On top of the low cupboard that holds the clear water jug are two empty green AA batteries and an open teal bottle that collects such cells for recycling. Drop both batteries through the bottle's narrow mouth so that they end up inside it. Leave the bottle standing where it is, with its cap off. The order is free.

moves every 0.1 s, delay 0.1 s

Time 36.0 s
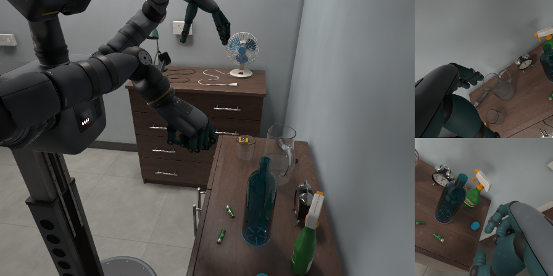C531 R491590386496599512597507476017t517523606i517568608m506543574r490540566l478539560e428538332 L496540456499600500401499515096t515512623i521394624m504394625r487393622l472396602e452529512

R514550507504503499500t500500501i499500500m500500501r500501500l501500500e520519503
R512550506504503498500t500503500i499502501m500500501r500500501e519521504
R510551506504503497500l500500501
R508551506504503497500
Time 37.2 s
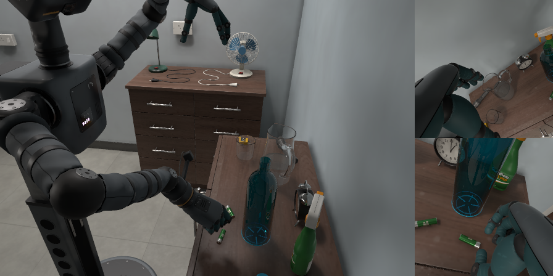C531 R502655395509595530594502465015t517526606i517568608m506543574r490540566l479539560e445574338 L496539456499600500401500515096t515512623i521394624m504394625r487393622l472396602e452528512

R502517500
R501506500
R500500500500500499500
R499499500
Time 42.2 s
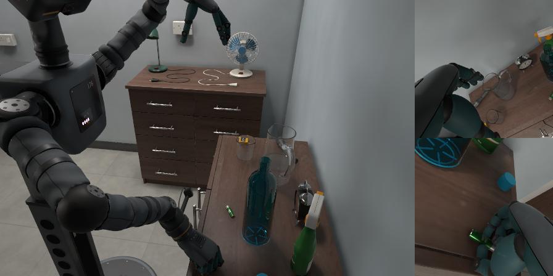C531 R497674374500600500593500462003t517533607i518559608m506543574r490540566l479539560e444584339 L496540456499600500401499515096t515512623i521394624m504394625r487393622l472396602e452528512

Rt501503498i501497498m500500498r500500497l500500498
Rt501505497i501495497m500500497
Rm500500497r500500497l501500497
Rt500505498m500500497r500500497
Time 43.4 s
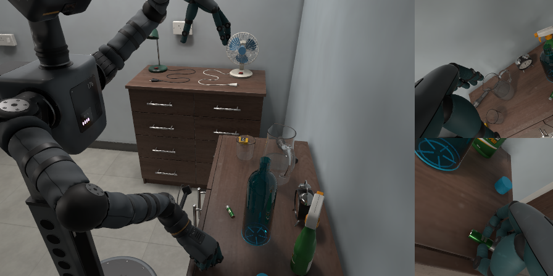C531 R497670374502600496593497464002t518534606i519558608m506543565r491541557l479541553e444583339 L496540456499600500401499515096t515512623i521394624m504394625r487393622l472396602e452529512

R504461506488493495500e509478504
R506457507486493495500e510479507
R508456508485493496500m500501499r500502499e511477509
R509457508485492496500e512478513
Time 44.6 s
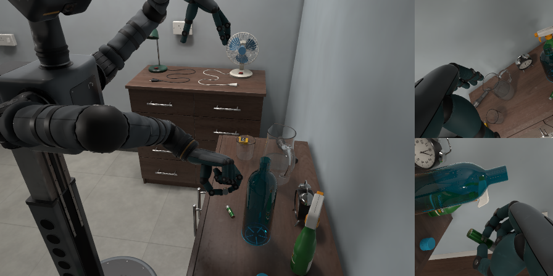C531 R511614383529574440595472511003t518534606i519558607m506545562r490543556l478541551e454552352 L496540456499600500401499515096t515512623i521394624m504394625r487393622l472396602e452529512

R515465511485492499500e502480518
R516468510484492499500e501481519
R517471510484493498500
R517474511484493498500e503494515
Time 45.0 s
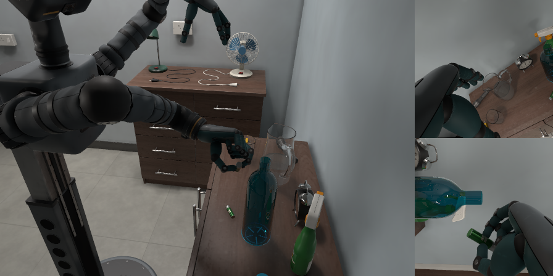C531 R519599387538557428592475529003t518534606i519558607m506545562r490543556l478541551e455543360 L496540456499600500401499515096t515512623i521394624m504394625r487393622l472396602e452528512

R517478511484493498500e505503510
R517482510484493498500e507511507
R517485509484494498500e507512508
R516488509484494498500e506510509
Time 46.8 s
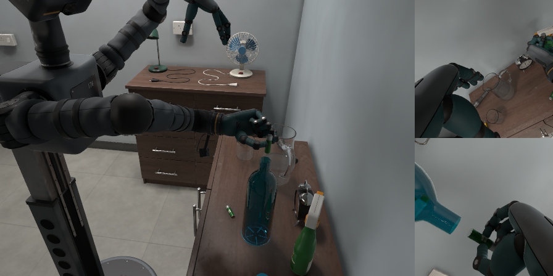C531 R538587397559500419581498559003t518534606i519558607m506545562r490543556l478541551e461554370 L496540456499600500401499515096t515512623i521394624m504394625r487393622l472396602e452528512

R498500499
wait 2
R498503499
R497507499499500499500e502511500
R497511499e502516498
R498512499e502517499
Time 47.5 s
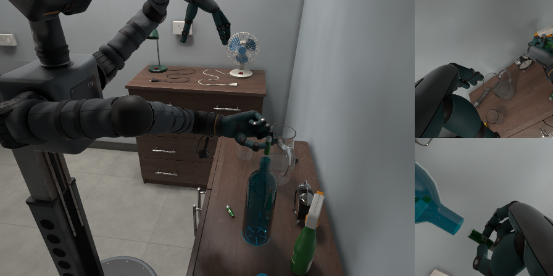C531 R537589397559499419581498559003t518534606i519558607m506545562r490543556l478541551e461556370 L496540456499600500401499515096t515512623i521394624m504394625r487393622l472396602e452528512

R498512499500500499500e501514499
R498511499e501514500
R499509499e500513498
R499507499t500504498i500496498e500510499
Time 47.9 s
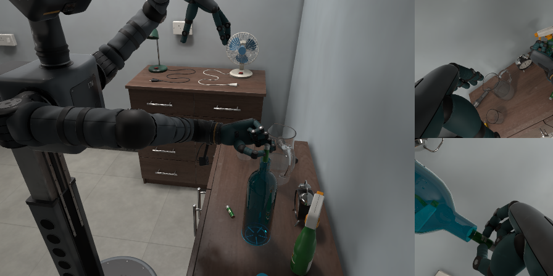C531 R537595397559499419581497559003t518534606i519558607m506545562r490543556l478541551e462563369 L496540456499600500401499515096t515512623i521394624m504394625r487393622l472396602e452528512

Rt500501499i500499499e500507499
Rt500499500i500501500
Rt500498500
Rt500498500i500501500
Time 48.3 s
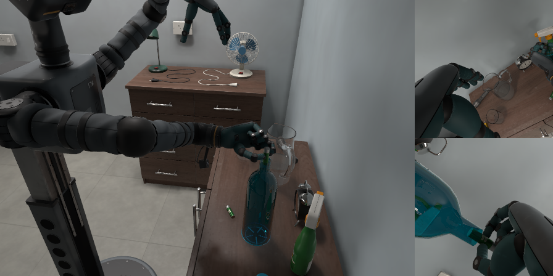C531 R537597397559499419581497559004t518533606i518560608m506545562r490543556l478541551e462566369 L496540456499600500401499515096t515512623i521394624m504394625r487393622l472396602e452528512

Rt500497500i500502500
Rt500494500i500507500m500499502r500499501l500499501
Rt499494501i499507500m500499506r500499502
Rt499497500r500498506l500499504
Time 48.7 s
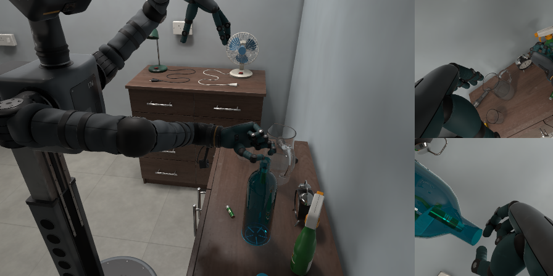C531 R537597397559499419581497559010t518529606i518563608m506545563r490543556l478541551e462566369 L496540456499600500401499515096t515512623i521394624m504394625r487393622l472396602e452528512

Rm500500506r500499504
Rm500500506l501499506
Rr500498503
Rm500500503r500498503l501499504
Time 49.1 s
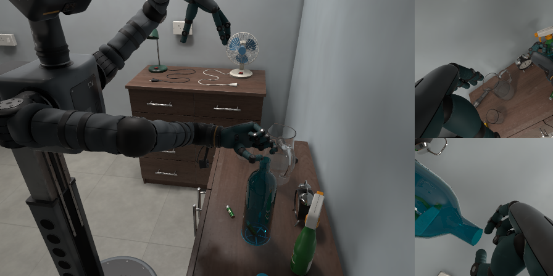C531 R537597397559499419581497559015t517526606i517568608m506544571r490541561l478540556e462566369 L496540456499600500401499515096t515512623i521394624m504394625r487393622l472396602e452528512

Rr500499503l500500502
Rl500500501
R498498500r500501501
R495492504503500501500r500501501
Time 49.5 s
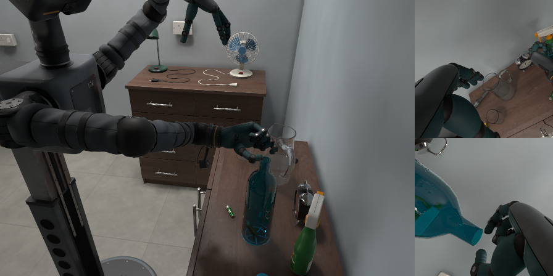C531 R537597397559499419581497559015t517526606i517568608m506544574r490539565l479539560e462566369 L496540456499600500401499515096t515512623i521394624m504394625r487393622l472396602e452528512

R492486508506500503500r500501501
R490488512509501505500r500500501
R489495515512502507500
R488504516514502508500
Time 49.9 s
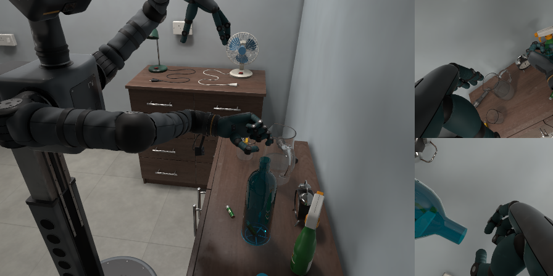C531 R534593401558511419581496558015t517526606i517568608m506544574r490540566l479539560e462563369 L496540456499600500401499515096t515512623i521394624m504394625r487393622l472396602e452528512

R488513516514501508500
R489520515514502508500e501509506
R490525513515503508500e501511507
R490530511515503509500
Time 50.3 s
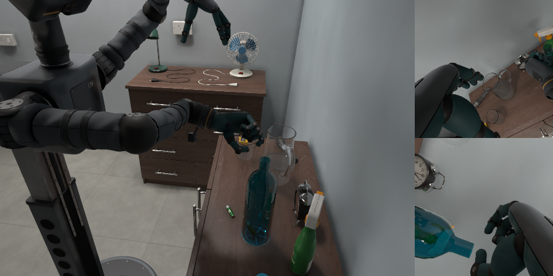C531 R529602409552539423584493553015t517526606i517568608m506544574r490540566l479539560e463567372 L496540456499600500401499515096t515512623i521394624m504394625r487393622l472396602e452528512

R490534511514503509500
R490536510514503508500
R491537510515503508500
R491539509515503508500
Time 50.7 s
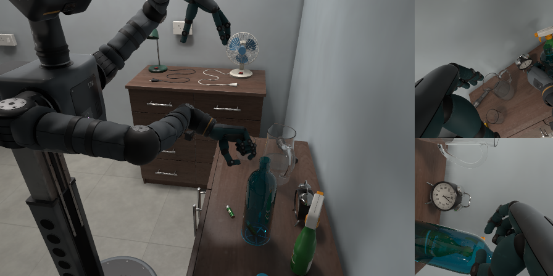C531 R525617414543558431587494549015t517526606i517568608m506544574r490540566l479539560e463574373 L496540456499600500401499515096t515512623i521394624m504394625r487393622l472396602e452528512

R490541508514503509500e497520502
R490541506514504509500e496519501
R491541506514504508500e494522500
R492542504515504508500e493523499
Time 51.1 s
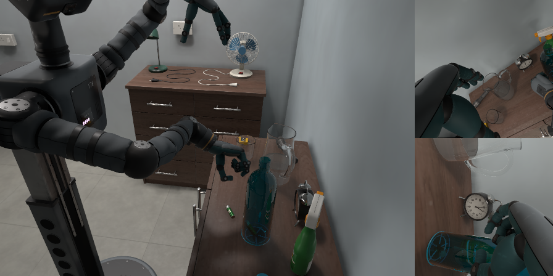C531 R521636419530577444591496542015t517526606i517568608m506544574r490540566l479539560e461583374 L496540456499600500401499515096t515512623i521394624m504394625r487393622l472396602e452529512

R492541502515504508500
R494538500513503507500
R496534499512503506500
R497527498510503505500
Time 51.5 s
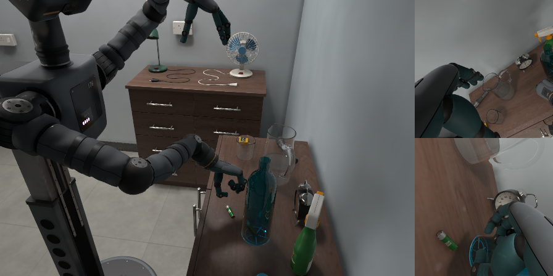C531 R518655420517590460593499536015t517526606i517568608m506544574r490540566l479539560e457593372 L496540456499600500401499515096t515512623i521394624m504394625r487393622l472396602e452528512

R498519497507502504500
R499509497
R499502498
hold
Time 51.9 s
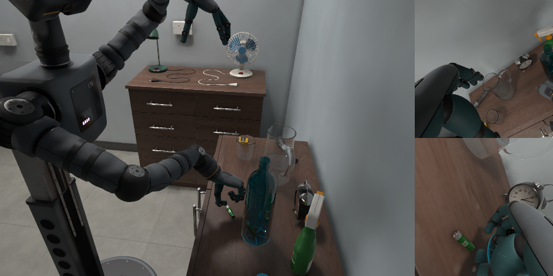C531 R518662420511594467594500534015t517526606i517568608m506544574r490540566l479539560e455597371 L496540456499600500401499515096t515512623i521394624m504394625r487393622l472396602e452528512

hold
hold
hold
R499499500
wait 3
R498505499
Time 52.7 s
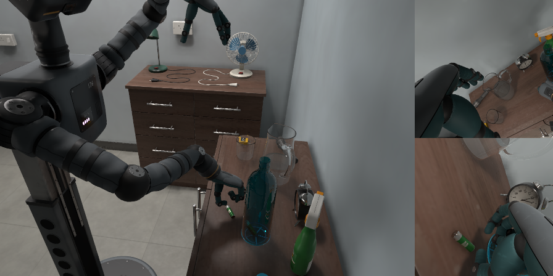C531 R518662420512594467594500534015t517526606i517568608m506544574r490540566l479539560e455597372 L496540456499600500401499515096t515512623i521394624m504394625r487393622l472396602e452528512

R498511499
R499516498501500500500
R500517498
R499517497e499505507
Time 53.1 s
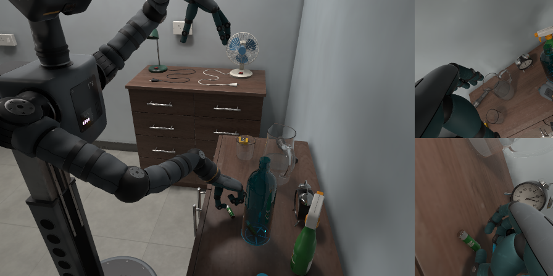C531 R518668420511594468594500534015t517526606i517568608m506544574r490540566l479539560e454601373 L496540456499600500401499515096t515512623i521394624m504394625r487393622l472396602e452528512

R499515497
R500511498
R499508498
hold
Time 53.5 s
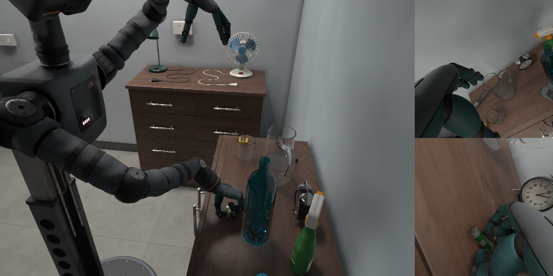C531 R519674419511594468594500534015t517526606i517568607m506544574r490540566l479539560e453602375 L496540456499600500401499515096t515512623i521394624m504394625r487393622l472396602e452528512

hold
Rt501503500i500498501
Rt500505500i500496501
hold
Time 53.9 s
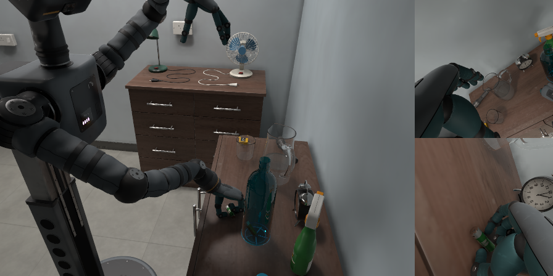C531 R519674419512594468594500534013t517527606i517567607m506544574r490540566l479539560e453602375 L496540456499600500401499515096t515512623i521394624m504394625r487393622l472396602e452528512

Rt500503500i500496501
Ri500495500
Rt500502500
Rt500502500i500495500
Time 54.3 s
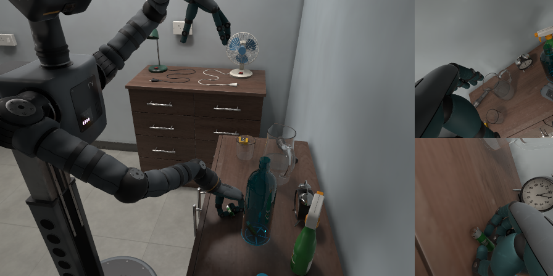C531 R519674419512594468594500534006t517531606i518562607m506544574r490540566l479539560e453602375 L496540456499600500401499515096t515512623i521394624m504394625r487393622l472396602e452528512

Rt500503500i500496501
Rt500502500i500501501
Rt500500499i500499499
Rt501502498i501497498m500500497r500501498l500500498
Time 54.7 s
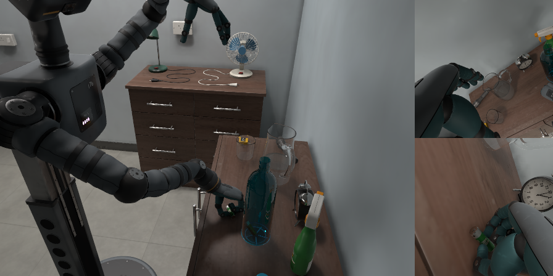C531 R519674419512594468594500534004t517533606i518560607m506544574r490540566l479539560e453602375 L496540456499600500401500515096t515512623i521394624m504394625r487393622l472396602e452528512

Rt501504498i501495498r500500497l501500497
Rm500500497r500500497
Rt501505498i501495499m500500497r500500497l501501497
Rm500500497r500500497
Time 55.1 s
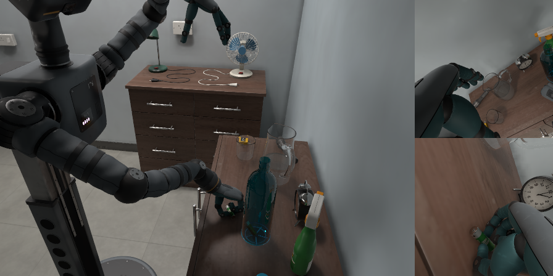C531 R519674419512594468594500534003t518534606i519559606m506544571r490540563l479539557e453602375 L496540456499600500401499515096t515512623i521394624m504394625r487393622l472396602e452528512

Rm500500497r500500497l500500498
Rt500505498i500494498m500500497r500500497l500500498
hold
R498494500498500499500i501494498m500500497r500501498l500501498
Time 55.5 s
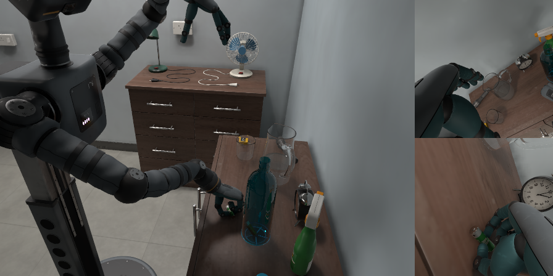C531 R519674419512594468594500534002t518534606i518559607m506544566r491540559l479540553e453602375 L496540456499600500401499515096t515512623i521394624m504394625r487393622l472396602e452528512

R498484501496498497500
R498472503493496494500t501504498i501495498m500501497r499501498l500501498
R498465502490496492500t500502499i500497499r499501499l500501499
R499459501488495491500m500500501e509482498
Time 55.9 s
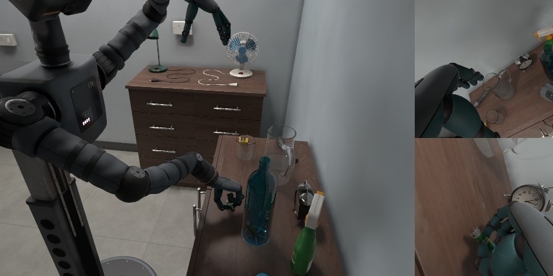C531 R519663420521589460592495538003t518534606i518559608m506545563r490541557l478541551e455599373 L496540456499600500401499515096t515512623i521394624m504394625r487393622l472396602e452528512

R500456499487494490500r500501501l500500501e510479497
R502455497486493489500t500503499i501496498e509479497
R503455495486494490500t500504498i501495497m500500499r500501500e508478497
R503455493486495490500r500501499l500500499e507478497
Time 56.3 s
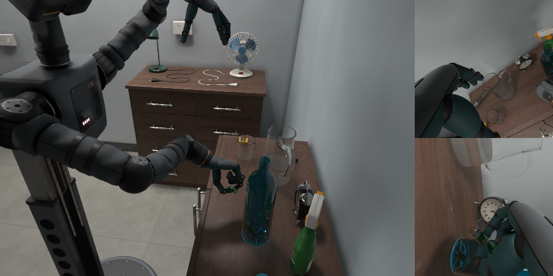C531 R520643419539574446587490549003t517534606i518559608m506544564r490542558l478541552e459589371 L496540456499600500401499515096t515512623i521394624m504394625r487393622l472396602e452529512

R503455492486494489500t501505498i501494497e506478496
R504456491485494489500r500501499e505477496
R505457491485495489500m500501499e504477496
R506458490486495489500i501495498e503478495
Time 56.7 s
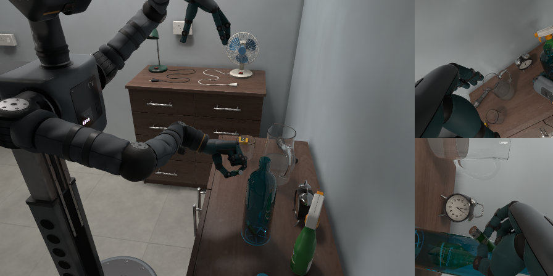C531 R523625415553556436581488558003t518534606i518558607m506545563r490543556l478541551e461581369 L496539456499600500401499515096t515512623i521394624m504394625r487393622l472396602e452528512

R506460489486496489500t500502500i501497499m500500501r500499500e502479495
R506462488486496489500m500499502r500499501l501500501e500479492
R506464487486496489500m500499503r500499502l501500502e499481491
R507466486486496489500t500503498i500497498e499482492
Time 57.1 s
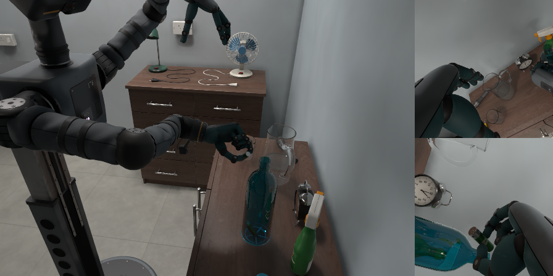C531 R527606410566531431574488566003t518533607i519558608m506544564r490542557l478541552e461571367 L496539456499600500401499515096t515512623i521394624m504394625r487393622l472396602e452528512

R508469486485496489500e498482493
R509472486485496489500
R510476485485497489500
R510481485486497489500
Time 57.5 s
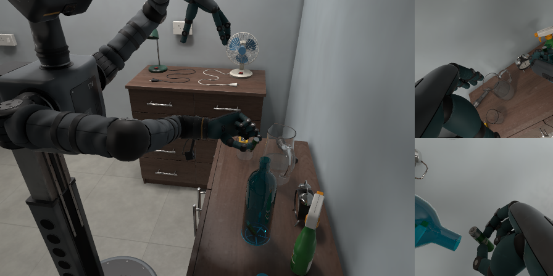C531 R532591404573500432568493573003t518533606i518558607m506544566r490542558l479541553e460562362 L496540456499600500401499515096t515512623i521394624m504394625r487393622l472396602e452529512

R510486486486497489500
R508492487486497489500
R506498489487497490500
R504503492490498493500
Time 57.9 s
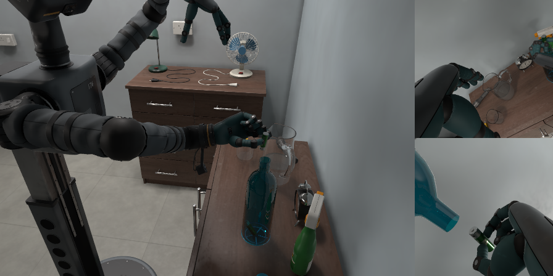C531 R536586399574476437564497576003t518533606i518558607m506544566r490542558l479541553e459561360 L496540456499600500401499515096t515512623i521394624m504394625r487393622l472396602e452529512

R502504495493499495500
R500503498496499497500
hold
hold
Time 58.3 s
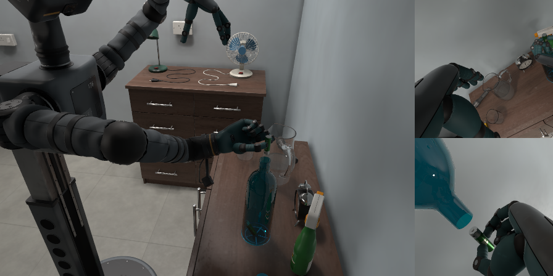C531 R537587398573466441563501578003t518533606i518558607m506544566r490542558l479541553e459563360 L496540456499600500401499515096t515512623i521394624m504394625r487393622l472396602e452529512

hold
R498503499
R498506500
R498509500500500501500
R498511500
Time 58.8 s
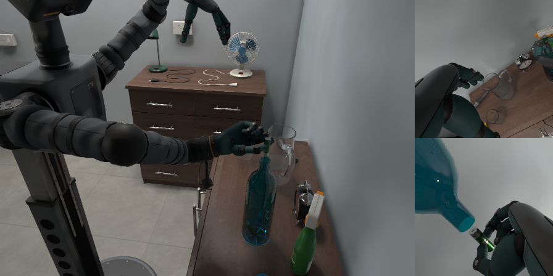C531 R537589398573466441563501578003t518533606i518558607m506544566r490542558l479541553e459564360 L496540456499600500401499515096t515512623i521394624m504394625r487393622l472396602e452529512

R498512499e500513501
R498511499e499516498
R499508499e499513499
R499506499t500502500m500500501r500500501e499509499
